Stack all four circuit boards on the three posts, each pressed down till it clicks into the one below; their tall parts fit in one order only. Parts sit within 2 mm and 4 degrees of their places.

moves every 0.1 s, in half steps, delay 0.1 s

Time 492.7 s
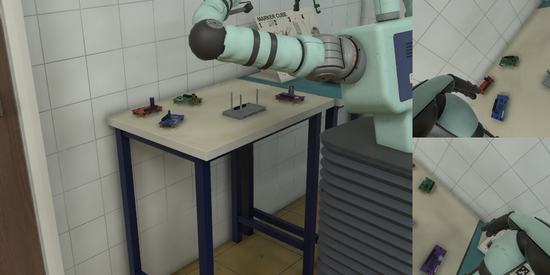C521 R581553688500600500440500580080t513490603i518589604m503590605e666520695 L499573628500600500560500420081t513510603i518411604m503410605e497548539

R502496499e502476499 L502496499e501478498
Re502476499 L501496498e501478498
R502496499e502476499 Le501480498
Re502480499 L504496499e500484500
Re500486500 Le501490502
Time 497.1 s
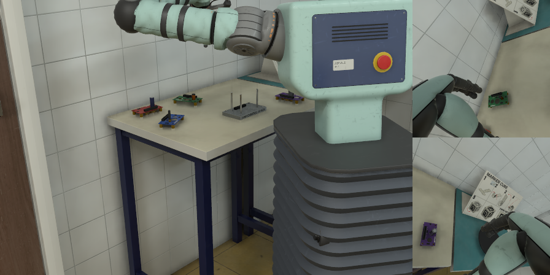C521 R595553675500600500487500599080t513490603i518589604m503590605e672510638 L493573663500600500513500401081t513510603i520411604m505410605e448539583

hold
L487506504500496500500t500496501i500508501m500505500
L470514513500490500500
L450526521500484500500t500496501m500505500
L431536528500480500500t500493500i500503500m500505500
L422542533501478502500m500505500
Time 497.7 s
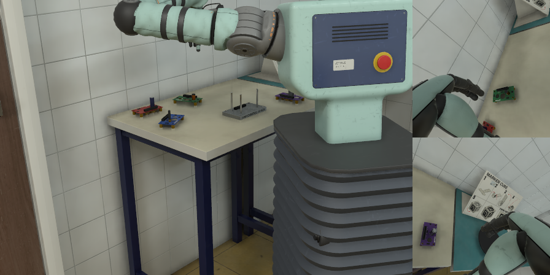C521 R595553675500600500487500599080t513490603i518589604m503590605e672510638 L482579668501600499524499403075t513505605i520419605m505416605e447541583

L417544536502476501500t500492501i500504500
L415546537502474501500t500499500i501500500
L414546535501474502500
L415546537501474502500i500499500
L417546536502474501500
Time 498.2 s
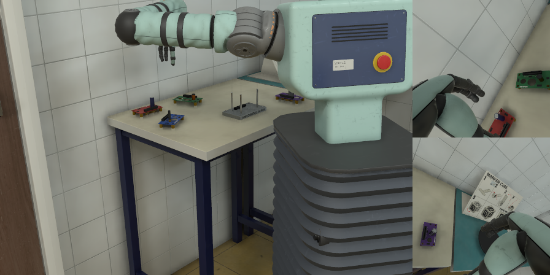C521 R595553675500600500487500599080t513490603i518589604m503590605e672510638 L460591678501600499544499410067t513500605i520421605m505420605e448547585

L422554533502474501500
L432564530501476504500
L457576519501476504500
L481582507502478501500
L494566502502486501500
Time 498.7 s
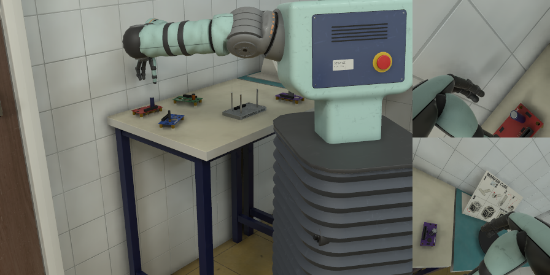C521 R595553675500600500487500599080t513490603i518589604m503590605e672510638 L443610685501600499564499423068t513501605i520421605m505420605e450558593

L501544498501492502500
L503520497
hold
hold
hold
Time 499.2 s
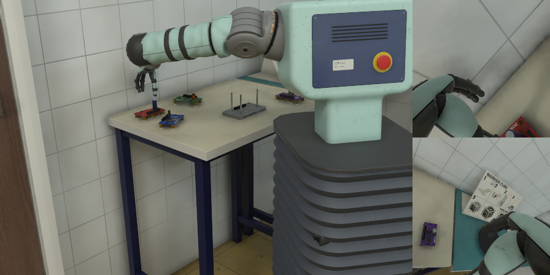C521 R595553675500600500487500599080t513490603i518589604m503590605e672510638 L442619686500600499568499427068t513501605i520421605m505420605e452564594

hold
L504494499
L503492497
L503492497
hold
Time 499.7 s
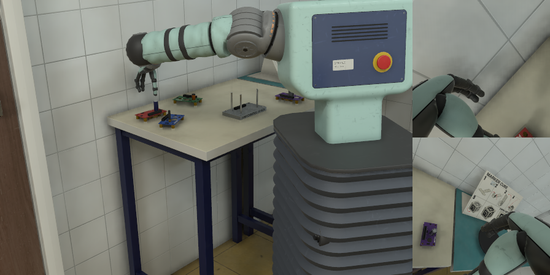C521 R595553675500600500487500599080t513490603i518589604m503590605e672510638 L443618686500600500568500427068t513501605i520421605m505420605e452564594

hold
L506496486
L511498472
L514498456502498501500
L519498449
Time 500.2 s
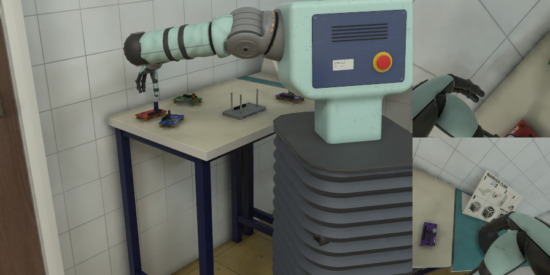C521 R595553675500600500487500599080t513490603i518589604m503590605e672510638 L444618682500600500568500427068t513501605i520421605m505420605e451563591

L516498454500498500500
L513496467
L510496483
hold
L501498498
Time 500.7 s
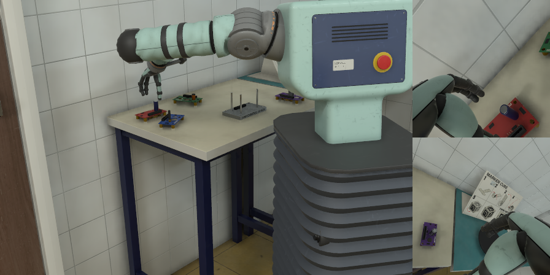C521 R595553675500600500487500599080t513490603i518589604m503590605e672510638 L447618673499600501569501427068t513501605i520421605m505420605e448559584

hold
hold
hold
L499512498
L500532500
L502548499
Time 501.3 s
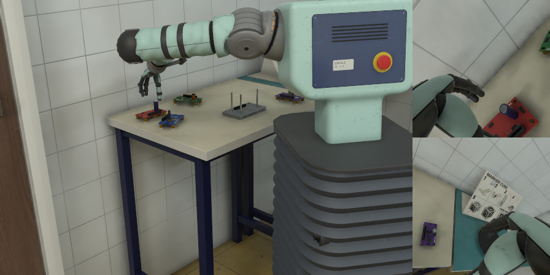C521 R595553675500600500487500599080t513490603i518589604m503590605e672510638 L447620673500600500569501427068t513501605i520421605m505420605e448560584

L501556498500500500500
L501546498
L501530498500500500500
L504512499
hold
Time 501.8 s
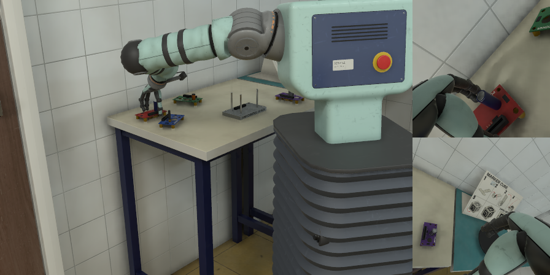C521 R595553675500600500487500599080t513490603i518589604m503590605e672510638 L447633673500600500569500427068t513501605i520421605m505420605e450567585

L501496498
Lt500497500i500503500m500503500
Lt500492500i500508500m500508500
Lt500494500i500502500m500505500
Lt500496500i500502500m500502500
Li500502500m500502500
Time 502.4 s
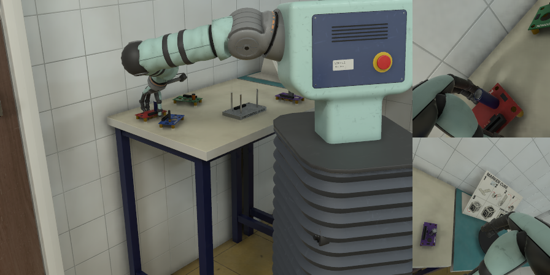C521 R595553675500600500487500599080t513490603i518589604m503590605e672510638 L447634673500600500569500428057t513495605i520425605m505426605e450568585

Lt500496500i500505500m500505500
Li500505500
Lt499500500i500501500m500505500
Lt500496500i500501500m500501500
Lt500495500
Lt500494500
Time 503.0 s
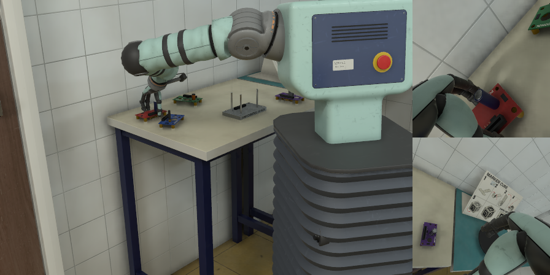C521 R595553675500600500487500599080t513490603i518589604m503590605e672510638 L447634673500600500569500428054t513495605i520428605m505429605e450568585

Li500502500m500502500
hold
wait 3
L502480499
L502462499500502500500
L501444498500516500500
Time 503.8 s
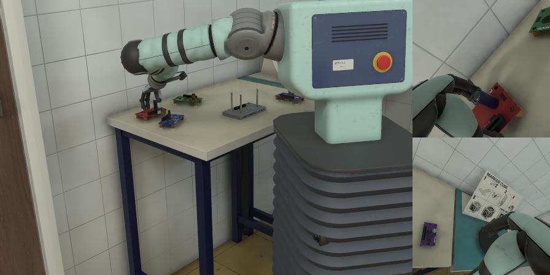C521 R595553675500600500487500599080t513490603i518589604m503590605e672510638 L447631673500600500569500427053t513494605i520428605m505428606e449567585

L503430497500530500500
L503426497500544500500
L506430498500556500500
L514438498500560500500
L527446499499560498500
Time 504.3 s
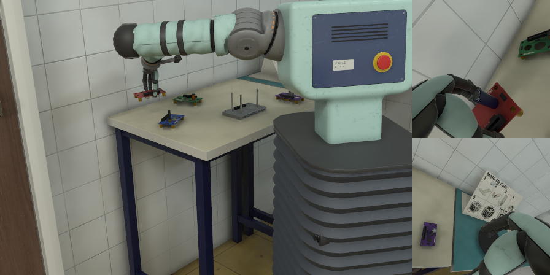C521 R595553675500600500487500599080t513490603i518589604m503590605e672510638 L448614673499600500536500407053t513494605i520428605m505428606e446555579

L541458499499560498500
L551470498500560500500
L558482498500560500500
L562492499499560498500
L562496499499562498500
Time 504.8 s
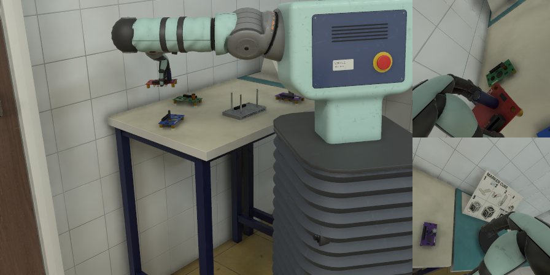C521 R595553675500600500487500599080t513490603i518589604m503590605e672510638 L460606673499600500480500402053t513494605i520428605m505428606e446551578

L562496499499562498500t501496500
L562498497499560498500
L563498496500560500500
L564498498500560500500
L562496499499560498500
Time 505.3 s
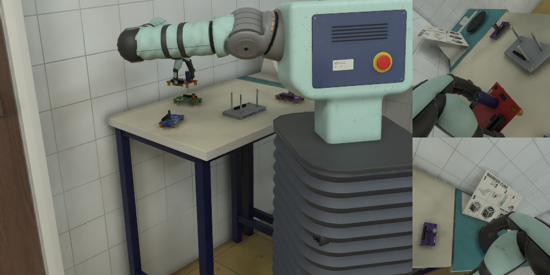C521 R595553675500600500487500599080t513490603i518589604m503590605e672510638 L477606673499600500429500430053t513494605i520428605m505428606e448559585

L562496497499560498500e521518550
L562496497500560500500
L562496497500558500500
L562496499500558500500
L562496499500560500500
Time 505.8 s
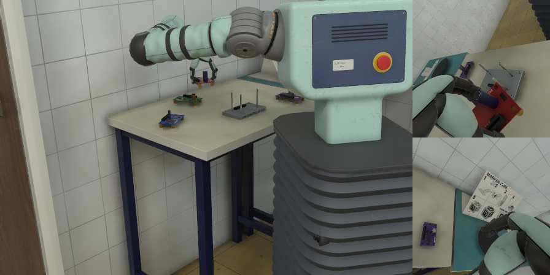C521 R595553675500600500487500599080t513490603i518589604m503590605e672510638 L493606673500600500402500480053t514494605i520428605m505428606e454564598

L562496497498560501500
L562496497498558501500
L560496497500558500500
L562494497500558500500
L562496497500558500500
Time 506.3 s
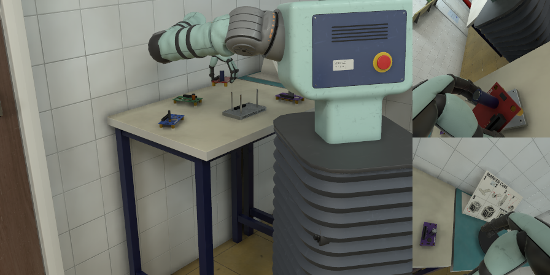C521 R595553675500600500487500599080t513490603i518589604m503590605e672510638 L512606672500600500410500543053t514494605i520428605m505428606e468566617

L562498497500552500500
L562500497501542502500
L547506497501528502500
L528510496500514500500
L512506497
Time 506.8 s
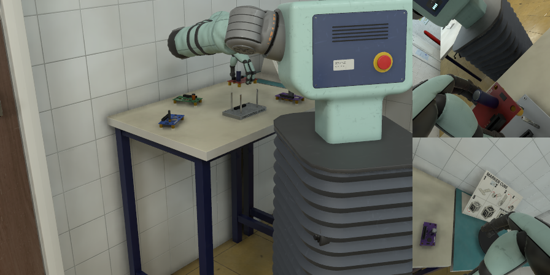C521 R595553675500600500487500599080t513490603i518589604m503590605e672510638 L525608672500600500429500570053t514494605i520428605m505428606e478566626

hold
L499498498500500500500
hold
L501498498502500499500
L501502498503500497500
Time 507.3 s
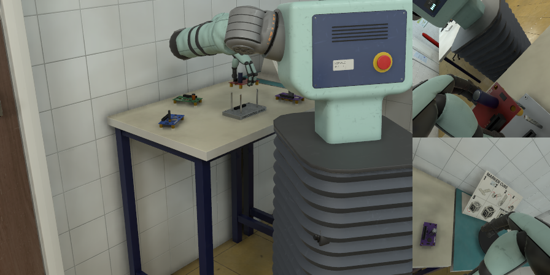C521 R595553675500600500487500599080t513490603i518589604m503590605e672510638 L526609672500600500430500571053t514494605i520428605m505428606e479567627

L499508498505502496500
L499512496507502496500
L499512496507502496500
L499512498
L501514498502500499500
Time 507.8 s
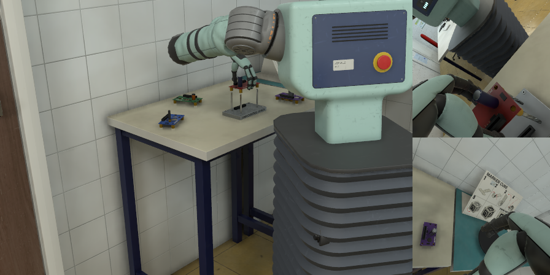C521 R595553675500600500487500599080t513490603i518589604m503590605e672510638 L526612672503600505431499572053t514494605i520428605m505428606e478570625

L501516498
L501516498
hold
hold
L499496498
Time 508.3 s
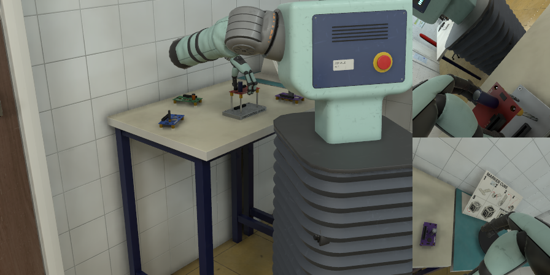C521 R595553675500600500487500599080t513490603i518589604m503590605e672510638 L526616672504600505431499572053t514494605i520428605m505428606e479573624

hold
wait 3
L499498496
hold
hold
L501504498
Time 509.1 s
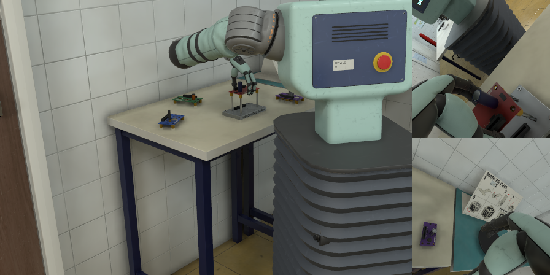C521 R595553675500600500487500599080t513490603i518589604m503590605e672510638 L525617672504600505431499572053t513494605i520428605m505428606e478573624

L501510498
L499516498
L499522498
L501526498
L501526498
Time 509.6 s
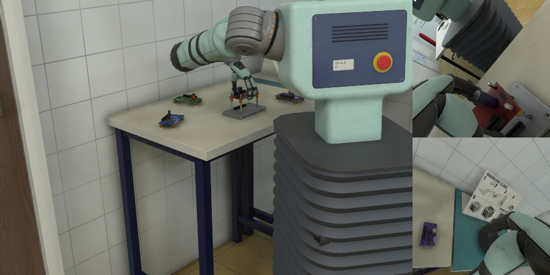C521 R595553675500600500487500599080t513490603i518589604m503590605e672510638 L526622672504600505431499572053t514494605i520428605m505428606e479576624

L501526496
L499524496
L499518498
L501512498t499497500
L501506498t500499500i500501500m500501500
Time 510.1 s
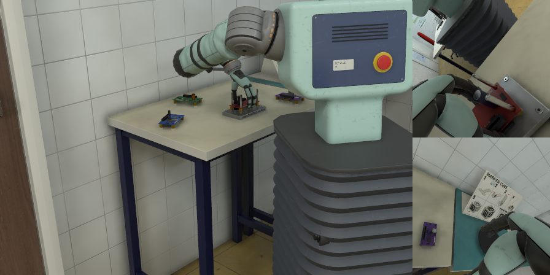C521 R595553675500600500487500599080t513490603i518589604m503590605e672510638 L526629672504600505431499572053t513494605i520428605m505428606e482580623

Lt500501500i500499500m500499500
Lt500501500i500498500m500498500
Lt500502500i500497500m500497500
Lt500503500i500497500m500497500
Lt500505500i500495500m500494500
Lm500496500
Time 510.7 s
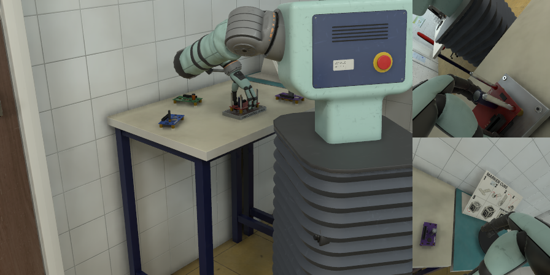C521 R595553675500600500487500599080t513490603i518589604m503590605e672510638 L526630672504600505431499572059t513497605i520425605m505425606e482580623

hold
hold
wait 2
L501488498499500502500
L499480498497500503500
L488480501495498504500
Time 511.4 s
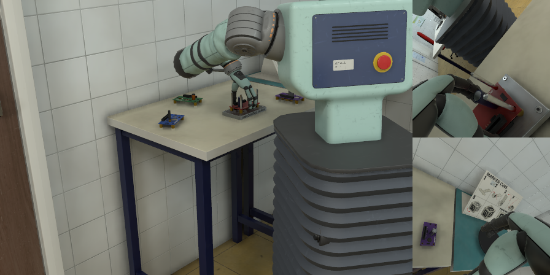C521 R595553675500600500487500599080t513490603i518589604m503590605e672510638 L526629672503600505431498572066t513500605i520422605m505422606e482580623

L478484504495498504500
L476492505494500502500
L482498503496500501500
L490502501499500502500
L498506499
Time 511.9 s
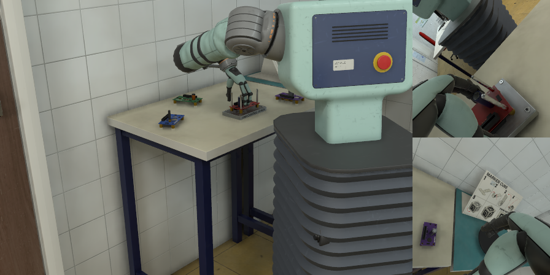C521 R595553675500600500487500599080t513490603i518589604m503590605e672510638 L521627673501600500430500572066t513500605i520422605m505422606e482576625

L501508498
L501508498
Lm500499500
L499506498
hold
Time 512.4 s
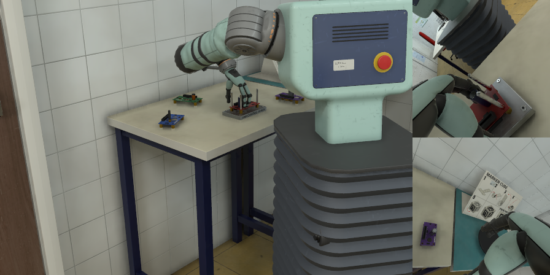C521 R595553675500600500487500599080t513490603i518589604m503590605e672510638 L520628673501600500430501572065t513500605i520422605m506423605e483577625

Lm500498501
L499502498t499501500i500499500m500497501
L499488498m499496501
L499470498
L501442498501498502500m500499500
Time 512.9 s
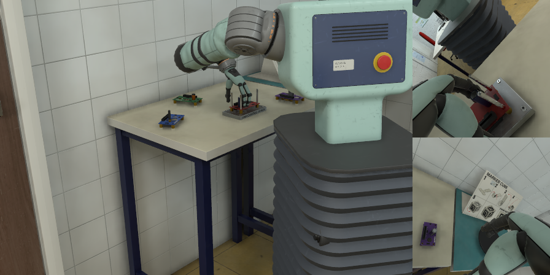C521 R595553676500600500487500599080t513490603i518589604m503590605e672510638 L520627674500600500430500572068t513501605i520421605m505419605e482577625

L503420497500492500500m500501500
L514412504500476500500
L527418515500460500500
L551448531500448500500
L573478543500440500500
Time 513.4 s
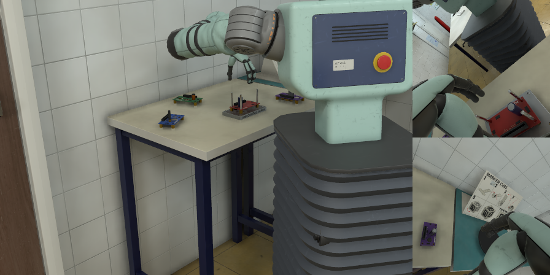C521 R595552675500600500487500599080t513490603i518589604m503590605e672510638 L525606676499600500416499554068t512501605i520421605m505420605e477567625

L581494550499438498500
L583500551501438498500
L583502551504438499500
L583500549504440499500
L583500549502438499500
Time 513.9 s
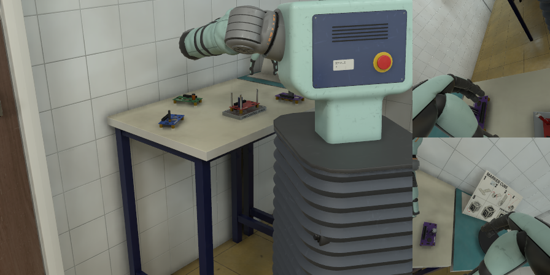C521 R595553675500600500487500599080t513490603i518589604m503590605e672510638 L547606691499600499400499498068t512501605i520421605m505420605e486568631

L581502550502438499500
L581506550504438499500
L580510548504440499500
L562530536504444499500
L540548524502452501500
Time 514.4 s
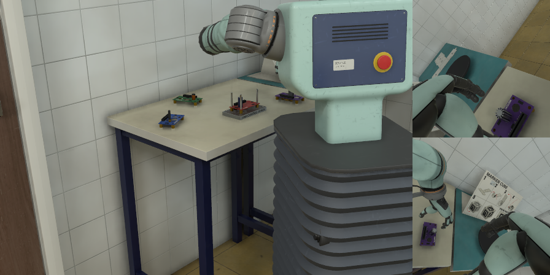C521 R595553675500600500487500599080t513490603i518589604m503590605e672510638 L571610706500600499421499439068t512501605i520421605m505420605e503567638

L520548511502468501500
L504538501504482499500
L499522496502492499500
hold
hold
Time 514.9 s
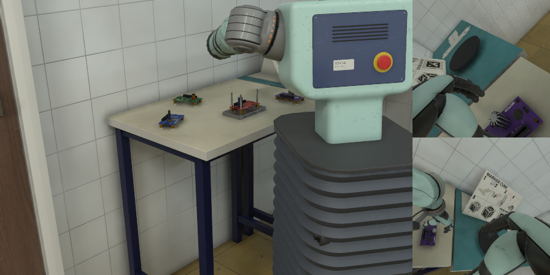C521 R595553675500600500487500599080t513490603i518589604m503590605e672510638 L573619707500600499432500427068t512501605i520421605m505420605e507570637

hold
hold
hold
L497498497
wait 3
L499512496
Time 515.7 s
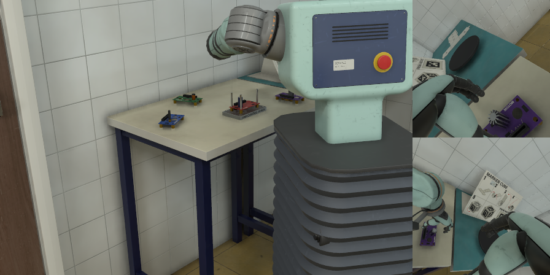C521 R595553675500600500487500599080t513490603i518589604m503590605e672510638 L573619707500600499432500427068t512501605i520421605m505420605e506570637

L499532496
L498548499
L498556499502498499500
L499548496
L499530496
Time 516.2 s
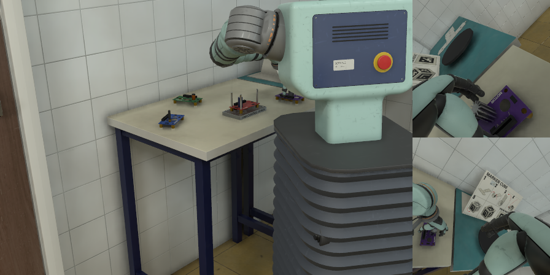C521 R595553675500600500487500599080t513490603i518589604m503590605e672510638 L573631707500600500433500426068t512501605i520421605m505420605e509576636

L499512496
hold
hold
Lt500498500i500503500m500503500
Lt500492500i500508500m500508500
Lt500488500i500511500m500512500
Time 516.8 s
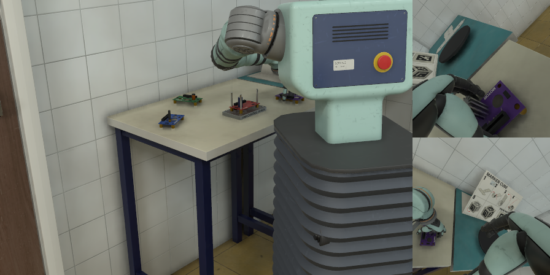C521 R595553675500600500487500599080t513490603i518589604m503590605e672510638 L573634707500600500433500426063t512499605i520424605m505423605e510578635

Lt500497500i500501500m500501500
Lt500496500i500501500m500501500
Lt500496500i500502500m500501500
hold
hold
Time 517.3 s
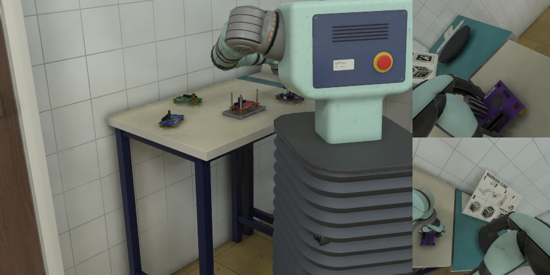C521 R595553675500600500487500599080t513490603i518589604m503590605e672510638 L573634707500600500433500426053t512493605i520428605m505427606e510578635

hold
Lt501496500
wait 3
L499482498
L499464498500502500500
L499444496500510500500
L499428496500522500500
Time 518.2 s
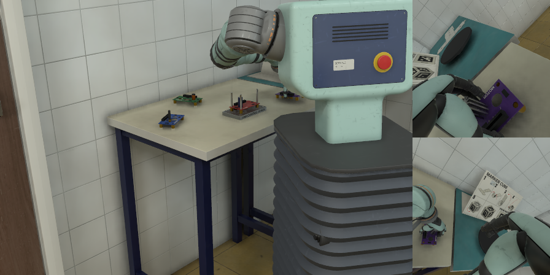C521 R595553675500600500487500599080t513490603i518589604m503590605e672510638 L573629707500600500431500427053t513493605i520428605m505427606e508575636

L496418495500538500500
L491414490500552500500
L472426477500558500500
L452444464498558501500
L439468453498558501500t499496500
